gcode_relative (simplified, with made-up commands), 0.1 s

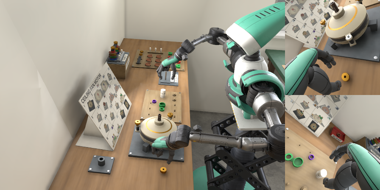R 442 -208 151, 0 1 -100, 100 1 0, 51, tips 15 14 124, 23 80 125, 6 80 125, -10 40 66, -22 39 60. L 429 390 79, -1 0 -100, -68 73 1, 42, tips 15 -18 124, 23 -76 126, 6 -75 126, -10 -40 66, -22 -39 59. Base. Camera 455 1283 926, 7 -85 -52, -99 -10 3

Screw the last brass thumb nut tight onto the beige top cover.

T1 G91 G1 X0.0 Y0.0 Z0.0 A0.0 B0.0 C0.0 S51.2
T2 G91 G1 X-0.2 Y0.2 Z-11.5
